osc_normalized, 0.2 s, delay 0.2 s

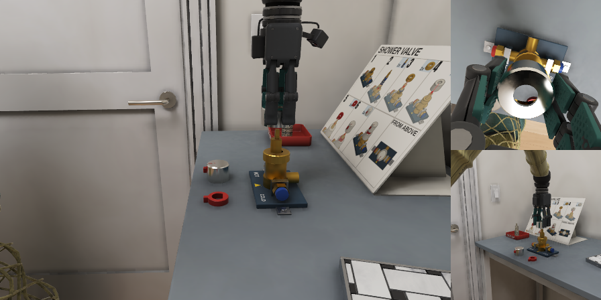R 742 -411 158, 0 1 -100, -43 -90 -1, 55. Base. Camera 428 -878 278, 39 86 -33, 91 -41 -1

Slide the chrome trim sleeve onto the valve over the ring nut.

[0.002, 0.001, 0.000, 0.000, 0.000, 0.000, 0.18, 0.000, 0.000, 0.000]
